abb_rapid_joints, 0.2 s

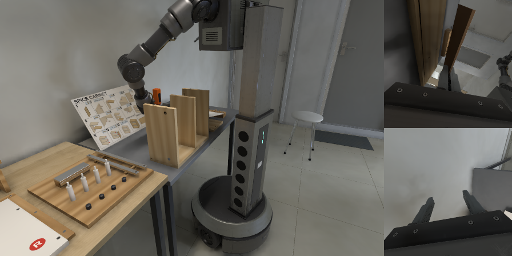R joints 97 68 -103 113 -29 -16 11, 625 -349 1222, 74 34 -57, -52 -24 -82, 70. L joints 37 44 -109 77 6 48 -56, 313 165 850, -7 -97 -23, 6 -23 97, 3. Torso joints 918. Base. Camera -612 975 1279, 65 -64 -40, -71 -70 -3
T_ROB_R: MoveAbsJ [97.0,68.4,-103.2,112.5,-29.3,-15.7,11.2], vmax, fine, tool0;
T_ROB_R: g_MoveTo 69.8;
T_ROB_L: MoveAbsJ [36.9,43.9,-108.9,77.2,6.5,47.8,-56.1], vmax, fine, tool0;
T_ROB_L: g_MoveTo 2.6;
Set_torso [918.2];
Set_base [0.0,0.0,0.0];

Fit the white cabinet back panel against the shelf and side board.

T_ROB_R: MoveAbsJ [97.0,68.4,-103.2,112.5,-29.3,-15.6,11.2], vmax, fine, tool0;
T_ROB_L: MoveAbsJ [37.9,45.5,-108.8,80.3,6.0,47.4,-55.9], vmax, fine, tool0;
T_ROB_L: g_MoveTo 0.2;
